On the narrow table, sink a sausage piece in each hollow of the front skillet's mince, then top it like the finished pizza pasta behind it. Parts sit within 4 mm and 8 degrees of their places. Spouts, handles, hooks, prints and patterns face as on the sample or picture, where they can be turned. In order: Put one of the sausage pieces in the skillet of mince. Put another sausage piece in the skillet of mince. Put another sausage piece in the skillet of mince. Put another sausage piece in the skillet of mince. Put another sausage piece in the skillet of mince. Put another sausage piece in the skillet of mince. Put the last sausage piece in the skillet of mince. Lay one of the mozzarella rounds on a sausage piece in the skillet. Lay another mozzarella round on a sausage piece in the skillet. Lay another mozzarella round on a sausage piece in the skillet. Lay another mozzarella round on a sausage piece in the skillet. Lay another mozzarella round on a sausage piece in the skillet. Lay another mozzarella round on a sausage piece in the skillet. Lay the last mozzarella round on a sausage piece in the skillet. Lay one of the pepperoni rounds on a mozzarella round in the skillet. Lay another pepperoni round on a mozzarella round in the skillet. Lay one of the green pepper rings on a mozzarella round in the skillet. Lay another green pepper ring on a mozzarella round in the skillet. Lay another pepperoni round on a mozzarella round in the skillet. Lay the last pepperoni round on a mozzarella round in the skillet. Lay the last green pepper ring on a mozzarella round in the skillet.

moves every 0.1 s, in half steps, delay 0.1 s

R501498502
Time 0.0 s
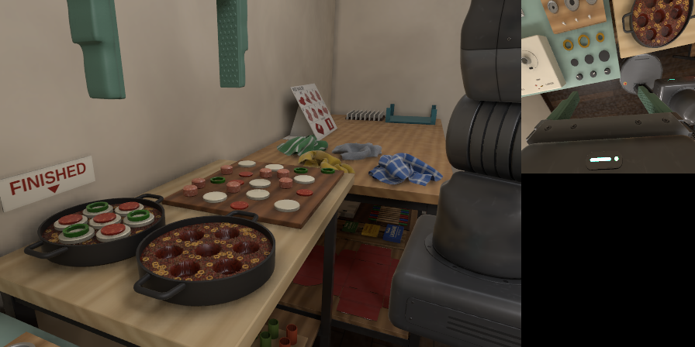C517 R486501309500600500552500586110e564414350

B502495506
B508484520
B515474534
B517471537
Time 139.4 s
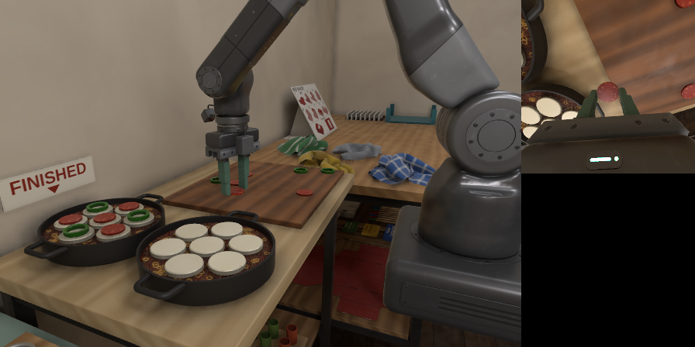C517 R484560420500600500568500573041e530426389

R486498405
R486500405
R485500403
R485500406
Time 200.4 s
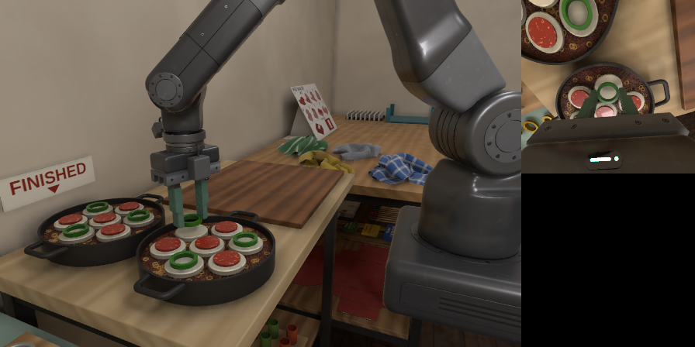C517 R468562391500600500568500573040e522430376

hold
R503508500
R503518500
R503518500
R503512500500500500507
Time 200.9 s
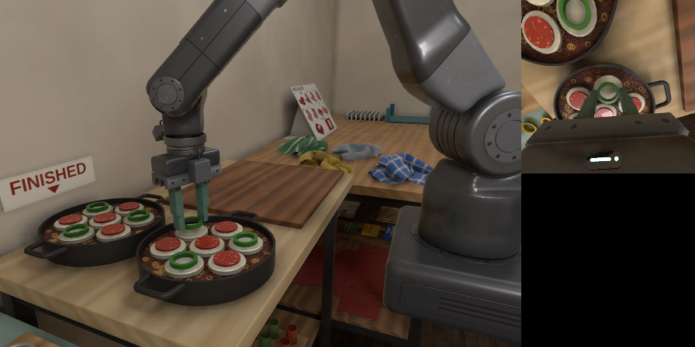C517 R468565391500600500568500573040e520432376

R503506500
hold
hold
hold
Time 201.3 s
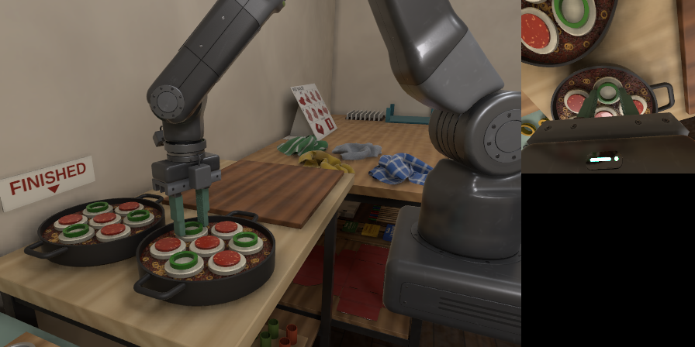C517 R468566391500600500568500573047e519432376

hold
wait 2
R503486500
R503470500500500500540
R506450498500500500540
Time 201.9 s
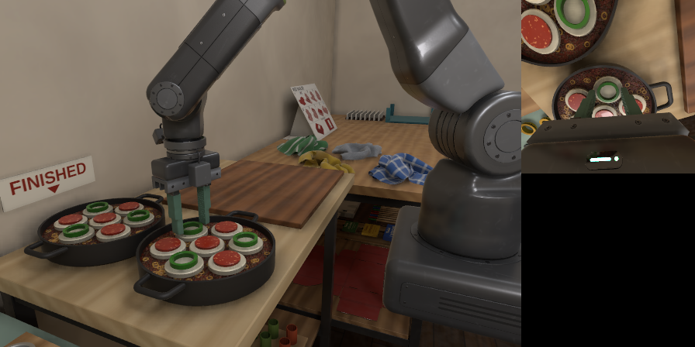C517 R468563391500600500568500573047e522431376

R513436494500500500540
R530430489500500500540
R544428482500500500540
R553438477500500500540
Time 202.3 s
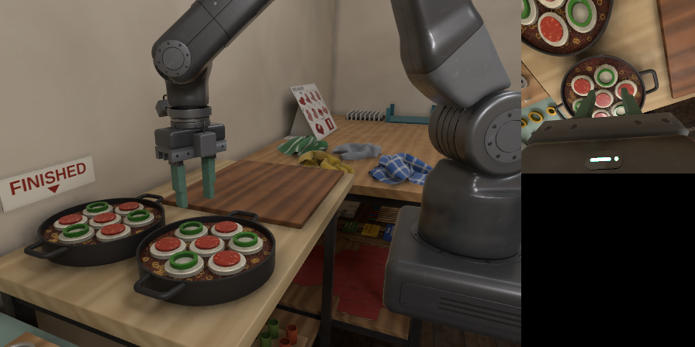C517 R473548388500600500568500573047e536422375

R553452477500500500540
R544466482500500500540
R533478486500500500523
R519490492
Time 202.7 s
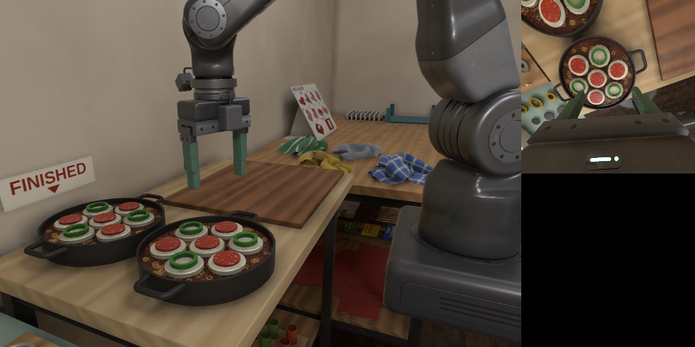C517 R483540384499600500568500573087e549417374

hold
hold
hold
hold
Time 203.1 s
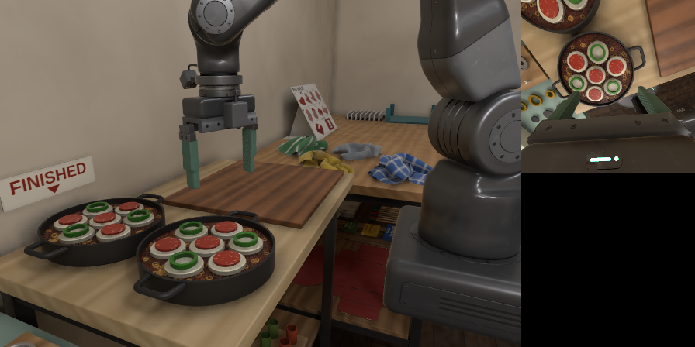C517 R484540383500600500568500573110e550417374

hold
hold
hold
hold
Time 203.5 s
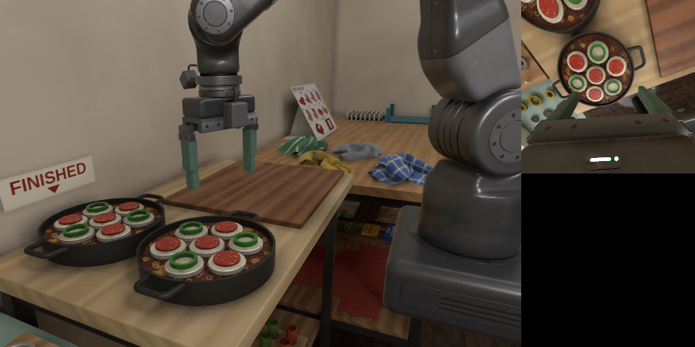C517 R484540383500600500568500573110e549417374

hold
hold
hold
hold
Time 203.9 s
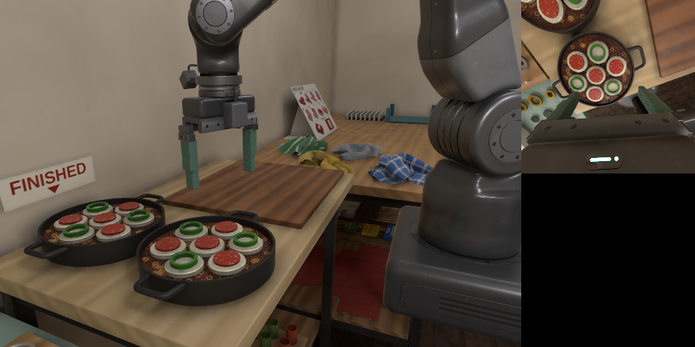C517 R484540383500600500568500573110e549417374

done
